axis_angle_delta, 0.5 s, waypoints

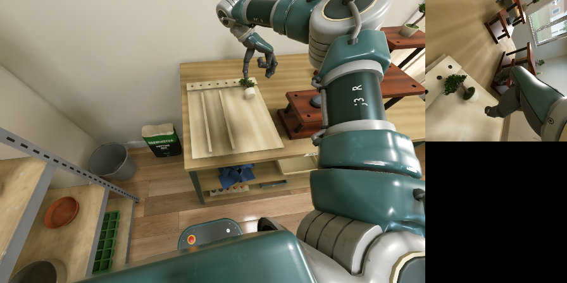R 597 -289 943, -38 2 -93, -9 -100 1, 69, tips 15 5 124, 24 89 126, 7 89 126, -10 40 66, -22 39 60. Base. Camera 122 -17 1302, 51 -11 -85, -20 -98 0

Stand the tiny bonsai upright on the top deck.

position: 0.7 0.7 -8.7; rotation: 0.21 0.97 0.08 9.1; thumb: 0.0 0.0 0.0; index: 0.0 0.0 0.0; middle: 0.0 0.0 0.0; ring: 0.0 0.0 0.0; little: 0.0 0.0 -0.1
base: 0.0 0.0 0.0
